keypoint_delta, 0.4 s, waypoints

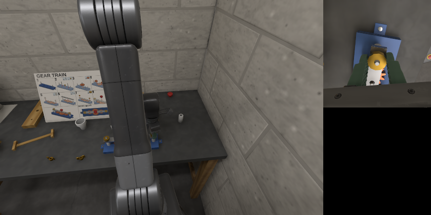R -44 628 463, 0 100 0, 36 0 -93, 28. Base. Camera 705, 0 69 73, 100 0 0

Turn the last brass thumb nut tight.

R500499500528500472472500527 B500501500
